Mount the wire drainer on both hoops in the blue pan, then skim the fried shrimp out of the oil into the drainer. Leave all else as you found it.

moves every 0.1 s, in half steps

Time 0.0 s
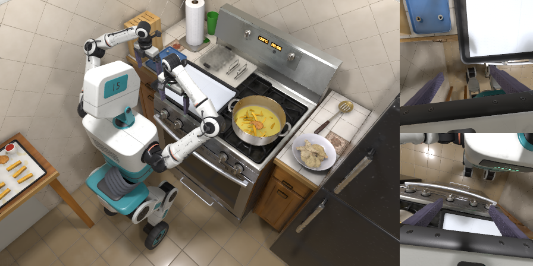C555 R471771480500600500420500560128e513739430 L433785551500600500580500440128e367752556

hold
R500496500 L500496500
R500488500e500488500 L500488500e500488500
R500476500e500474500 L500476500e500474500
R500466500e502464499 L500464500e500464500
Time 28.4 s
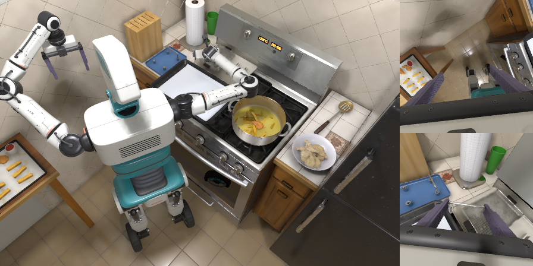C555 R503797604488565575599500516095e556747491 L355741502500600500590500543128e319708446

R394512520502538499500
R386510523503540501500
R384512519501540502500
R386510515500544500500e372534626
R385508514500546500500
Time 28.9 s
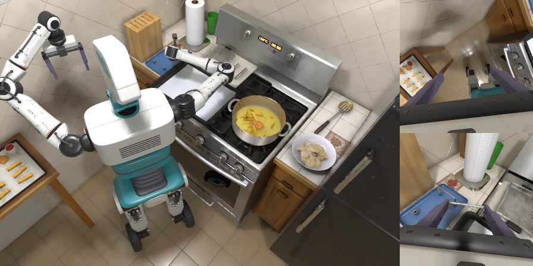C555 R471800609517565574597500477095e532758523 L355741502500600500590500543128e319708446

R383506510502550499500
R383510506500550500500e312504575
R388512503500548500500e313480549
R400514503500542500500e324468524
R430534499502528499500e371476506
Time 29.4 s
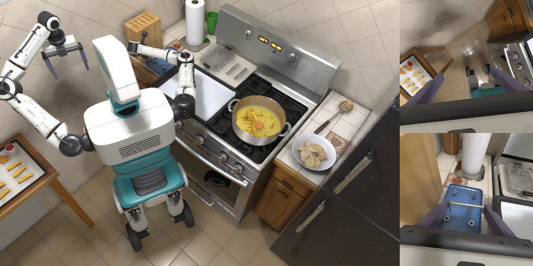C555 R442803610548564559578500437095e482756540 L355741502500600500590500543128e319708446

R465554500503514501500e433492497
R491546501e478502499
R498518501
hold
R499502498
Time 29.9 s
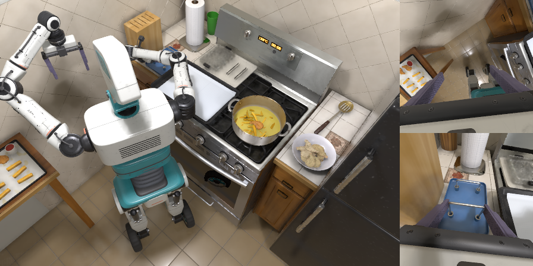C555 R440810610550564558575501434095e473756539 L355741502500600500590500543128e319709446

hold
hold
R501510502499500498500
R501520502501500497500
R498524501502500496500
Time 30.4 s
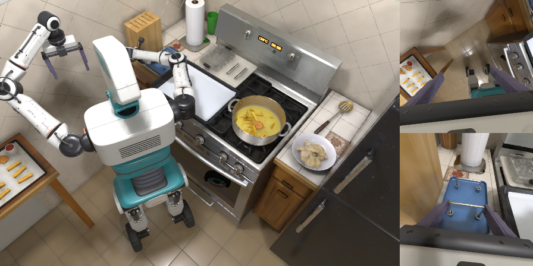C555 R440813610551563558575500434095e473757539 L355741502500600500590500543128e319709446

R498522501
R500522500
R500522500
R500522500
R500522500
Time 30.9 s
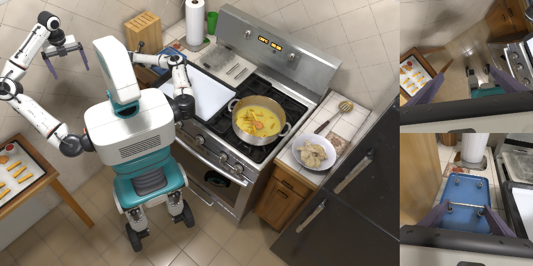C555 R440819610551562559575500434095e471760539 L355741502500600500590500543128e319709446

hold
hold
hold
R501502502500500500500
hold
hold
hold
R500500500
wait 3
R500500500500500500525
hold
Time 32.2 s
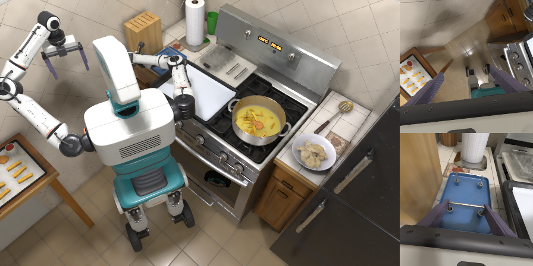C555 R440819610552562559575500434095e471761538 L355741502500600500590500543128e319709446

hold
hold
hold
R502472499498500501500
R505426497
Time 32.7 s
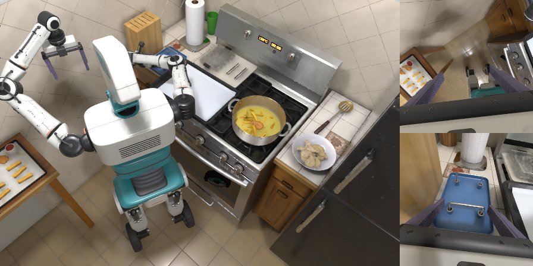C555 R440817610551562559575500434120e472759539 L355741502500600500590500543128e319709446

R533418490497500502500
R574450480495500503500
R608480474492502507500
R622492471492502507500
R624496467491500505500
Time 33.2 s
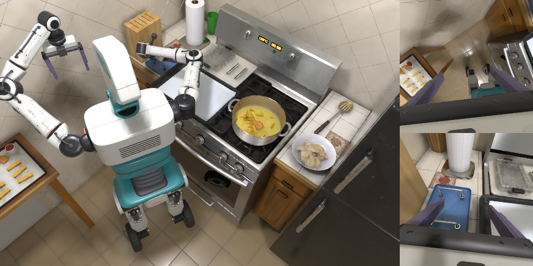C555 R461804605548567556576501434120e497752539 L355741502500600500590500543128e319709446

R624498467491500505460
R621498469492502507460
R615498470492502507460
R604498472493502504500
R596498474493502504463
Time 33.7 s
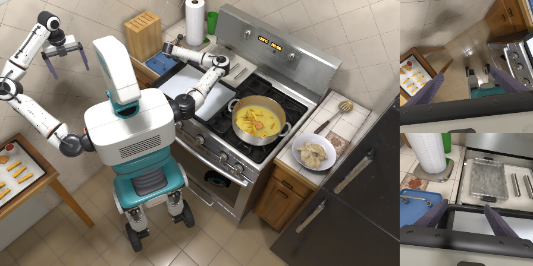C555 R490804598544573552576501435101e528751526 L355741502500600500590500543128e319709446

R593496476493500504500
R590496475493500504500
R565498481
R528500493
hold
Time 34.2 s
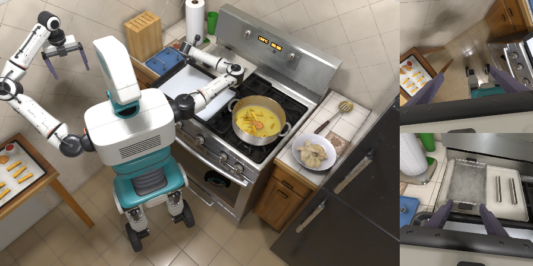C555 R511803593542577549576500435075e542750514 L355741502500600500590500543128e319709446

hold
R500506500500500500495
R504534502
R506562506
R506558506
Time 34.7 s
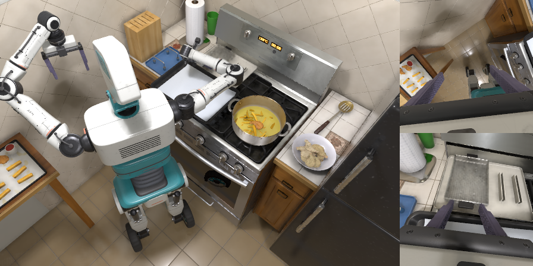C555 R511810593542577549576500435070e542752514 L355741502500600500590500543128e319709446

R505538504
R501516502
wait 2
R500500500500500500460
R500500500500500500460
R500500500500500500460
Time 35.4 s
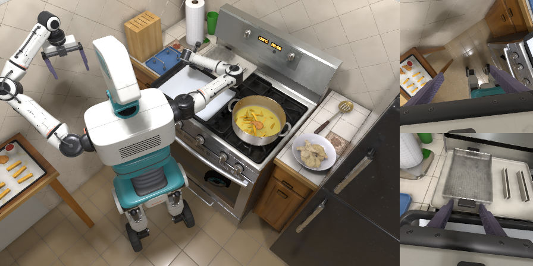C555 R512815594542576549575500434070e541753515 L355741502500600500590500543128e319709446

hold
R500502500500500500460
R500502500498500501490
R500502500498500501490
R502502499500500500490
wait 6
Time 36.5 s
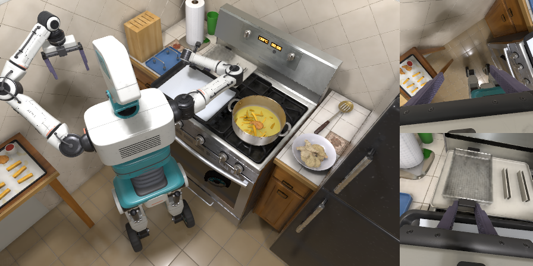C555 R512815594542576549576500435044e542753514 L355741502500600500590500543128e319709446

R500466500e503488501
R496436500e499482503
R473434504e486486515
R447456505e468492533
R423478508e451492547
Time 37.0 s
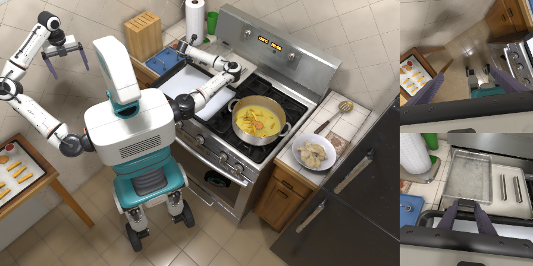C555 R506804594542577548575500434045e539750517 L355741502500600500590500543128e319709446

R407490510
R401498509
R398500508
R401500509
R401500509
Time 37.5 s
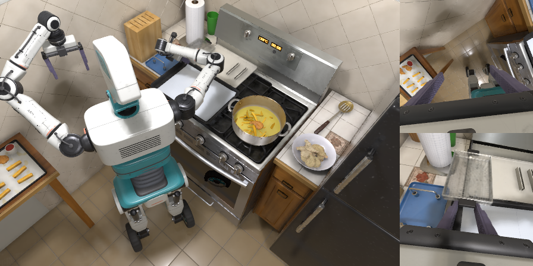C555 R477803596542577548575500434044e519749532 L355741502500600500590500543128e319709446

R403500508
R406498509
R410498508
R418498506e427496517
R425498507e426494513
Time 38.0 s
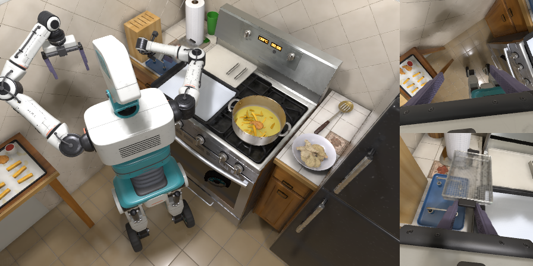C555 R453803598542577548575500434044e496750539 L355741502500600500590500543128e319708446

R430498506
R431500505502498499500
R432498507
R434498506
R439498506
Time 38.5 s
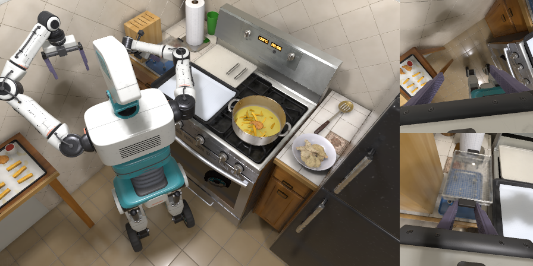C555 R434803599542577548576499435044e477750540 L355741502500600500590500543128e319709446

R462500502
R487500501
hold
hold
R501516502505500497500
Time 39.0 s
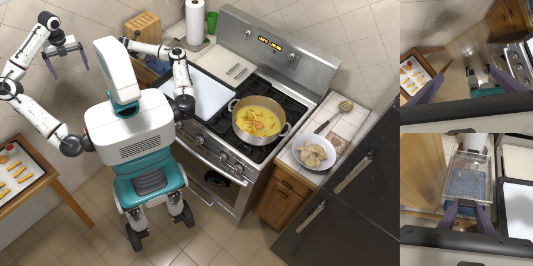C555 R431803600542576549576500435044e472750539 L355741502500600500590500543128e319709446

R501530502507500496500
R500532500505500497500
R500524500503500498500
R500520500
R500520500
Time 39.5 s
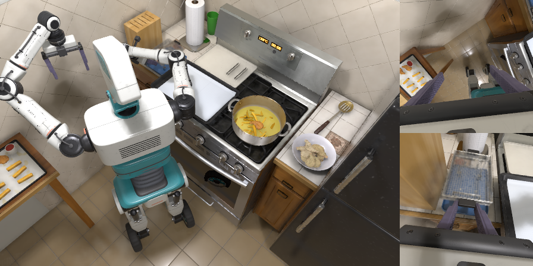C555 R431811600543574551576501435044e472754539 L355741502500600500590500543128e319709446

R500518500
R500516500
hold
R499508498
hold
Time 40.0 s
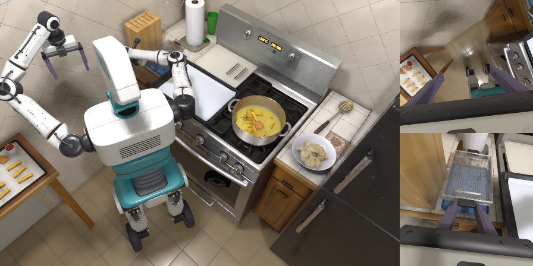C555 R431813600544573552576500435044e471755539 L355741502500600500590500543128e319709446

hold
R500500500500500500500
hold
hold
hold
hold
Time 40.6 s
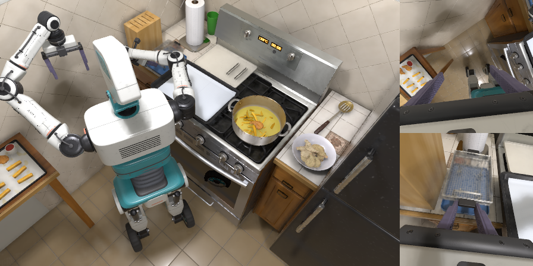C555 R431813600544573552576500435044e471755539 L355741502500600500590500543128e319709446

R500502500500500500526
hold
hold
hold
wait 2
R503486501499500503480
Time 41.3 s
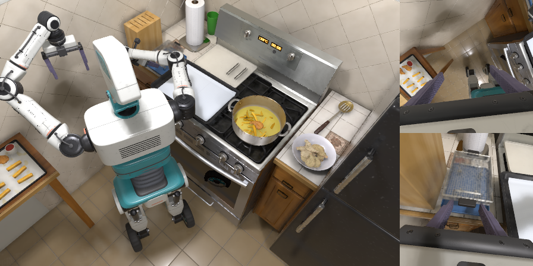C555 R431813600544573552576500435070e471755539 L355741502500600500590500543128e319709446

R510446497
R530418492
R575434482502502499500e581454504
R614464473502502496500e613460499 Le501494495
R632478469501502495500e626460487
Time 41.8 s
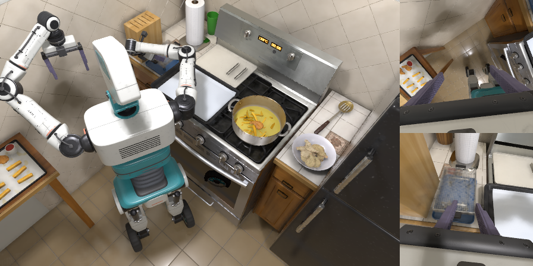C555 R446799597544572553576501435050e488746540 L355741502500600500590500543128e319708445

R636480467501502495500e627468475
R635482465502504496500e625484464
R633482466502504496500
R634482468501504495500
R634480468503502494500
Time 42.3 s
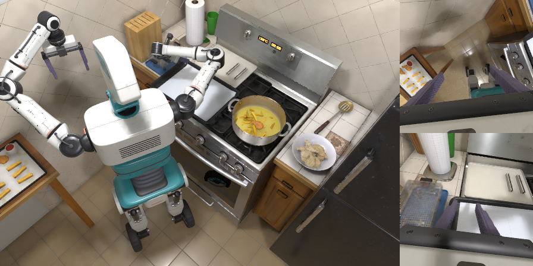C555 R482793588547569555575501434050e522742530 L355741502500600500590500543128e319708445

R634480468503502494500
R633482466501504495500
R632482465502504496500
R631480463504504495500
R628480462504504495500
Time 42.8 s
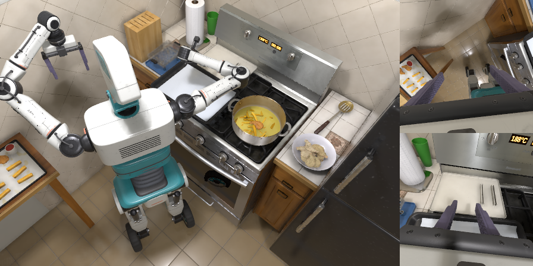C555 R519788579551565556574501432050e549749504 L355741502500600500590500543128e319708445

R626482459501504495500
R625484457502504496500
R625486453502506496500e529542383
R623486449502506496500e516542389
R621486450502506496500e508534394
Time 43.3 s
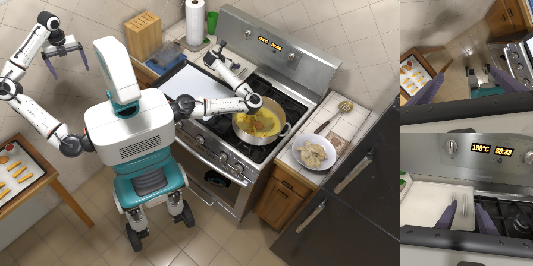C555 R553784567555563555571500430050e560759472 L355741502500600500590500543128e319708445

R621486450502506496500e498530402
R620486448502508496500e493528412
R620486448504508495500e488522424
R620488448502506496500e486518432
R622486447502506496500e485516442
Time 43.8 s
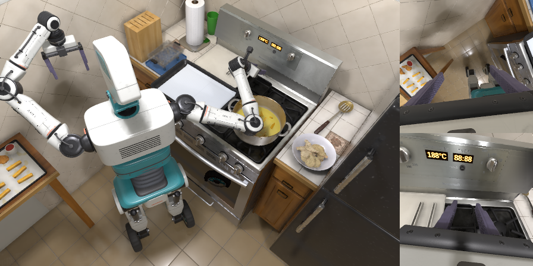C555 R587780554560560553567500426050e559766449 L355741502500600500590500543128e320708445

R620486448502506496500e486510452
R620486448502506496500e489506465
R606488455502506496500e492504475
R559494475
R517498493
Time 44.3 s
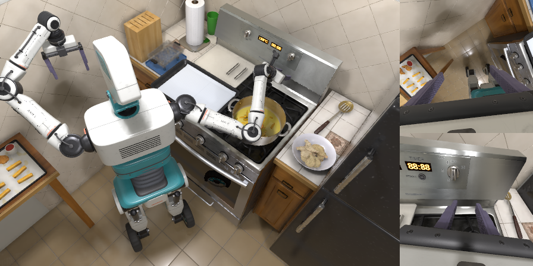C555 R615777542563558552564500423050e556768440 L355741502500600500590500543128e320708445

hold
hold
hold
hold
B498500504
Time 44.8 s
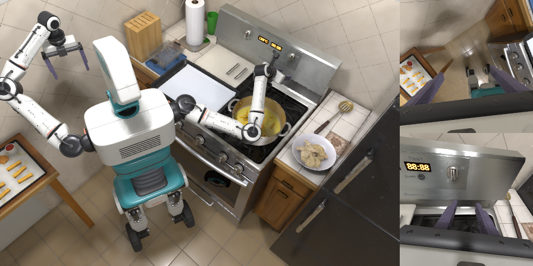C555 R614777543564557552563499423050e556768440 L355741502500600500590500543128e320708445

B495500515
R500498500 B490500528
R498498501 B485499541
R498498501 L498500497 B481499551
R498500501 B478499560
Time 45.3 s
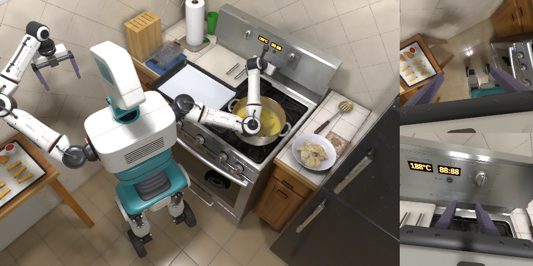C555 R599777561556557560574500432050e557768450 L349741483500600500583500555128e321708426

R498500501 B476499567
R498500501 B474498572
B473498575
L502498499 B473498574
R500500500 B474498571
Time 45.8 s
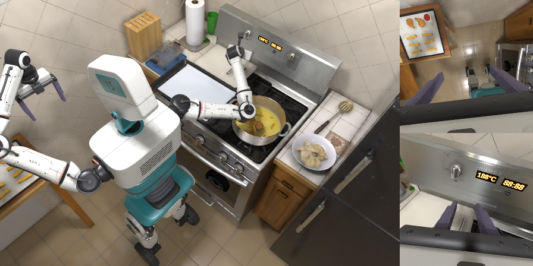C555 R567777586539557572588499453050e553768470 L344741449500600500567500574128e333708383

L500500500 B476499566
B479499559
R500500500 B482499549
B486499538
R503502501 B491500525
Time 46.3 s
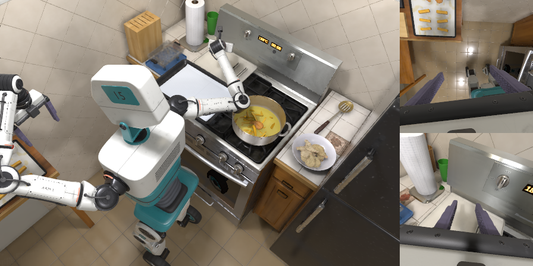C555 R536777602523557579596499473050e547768484 L347741419500600500550500587128e350708353

L499500503 B496500512
R502500499 L498500504 B499500499
B499500486
L501500502 B497500474
R504500500 L503500501 B496500462
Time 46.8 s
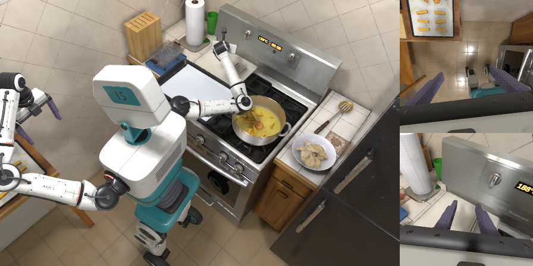C555 R542777599525557578595499470050e550768481 L348741422500600500552500585128e350708355

R506500499 B494500452
L501500502 B493501443
R502500499 L501500502 B492501435
R501500497 B492500429
R502500499 B492500426
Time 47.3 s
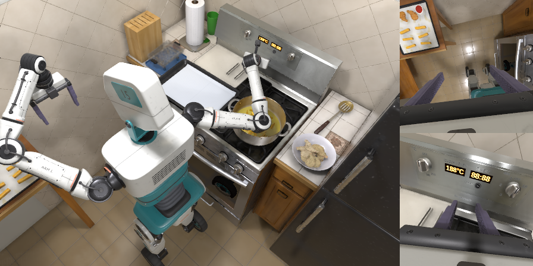C555 R593777568543557569585499447050e569768456 L361741446500600500572500570128e345708378

B492501424
B491501424
B491501426
B492500430
B493500436
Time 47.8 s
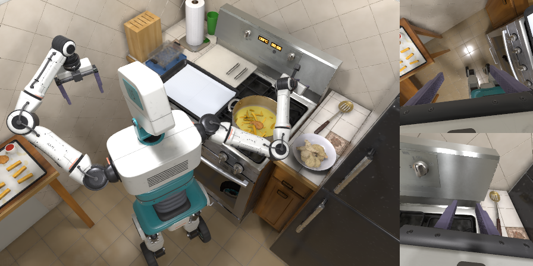C555 R638777520561557555567500426050e583768419 L380741468500600500588500547128e347708408

R498500501 B494500444
R498500501 B495501453
L499500498 B496501464
B497500475
R498500504 B499500487
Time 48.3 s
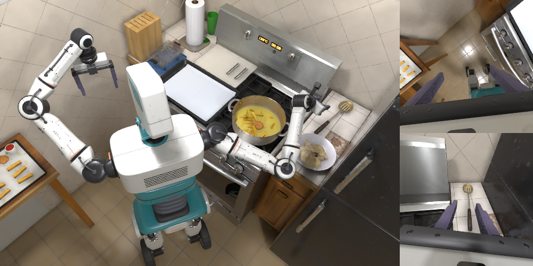C555 R654777492568557546556500417050e586768397 L392741477500600500594500534128e351708424

R498500504 L497500499
hold
R498498501
hold
L503500501
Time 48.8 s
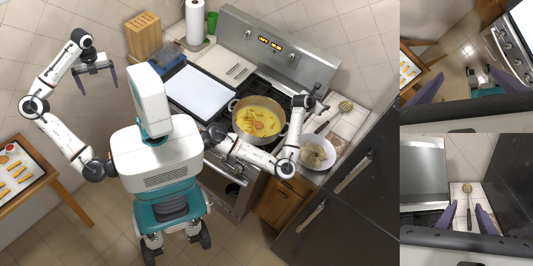C555 R654777493568557545556500417050e586768396 L392741477500600500594500534128e351708424

hold
hold
R504506502500500500495
R525532511500498500500
R550560522500494500500
R561574525500494500500
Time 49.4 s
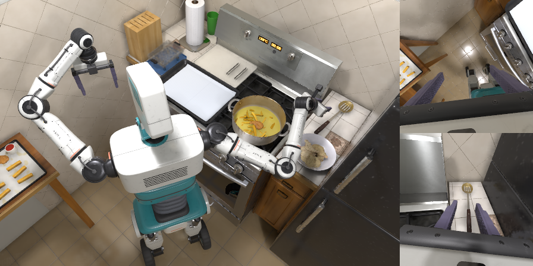C555 R659783495567558546557499418050e587768398 L392741477500600500594500534128e351708424

R562576527500494500500e505516525
R559576526502494499500e507518533
R560576528502494499500e508514537
R561576525500494500500e509510543
R559576526500492500500e511508551
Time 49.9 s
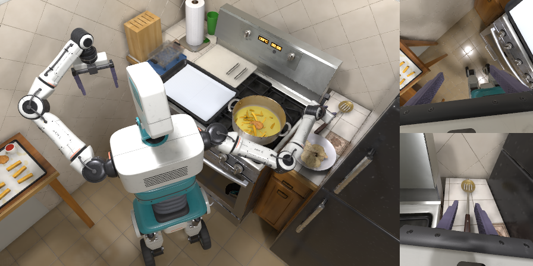C555 R676804502564558550562500421045e589772408 L392741477500600500594500534128e351708424

R557576527500492500500
R554570524
R539554515502498499500
R520542507
R508536502
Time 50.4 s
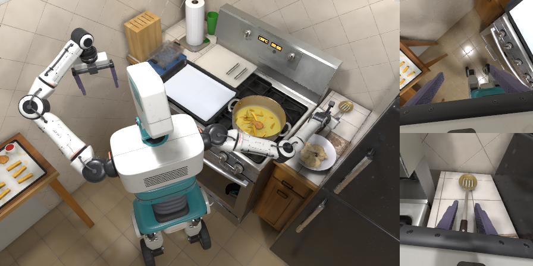C555 R687821508562557553565500424045e591773421 L392741477500600500594500534128e351708424

R502530503
R501518502
hold
hold
R500500500500500500460
R500500500500500500460
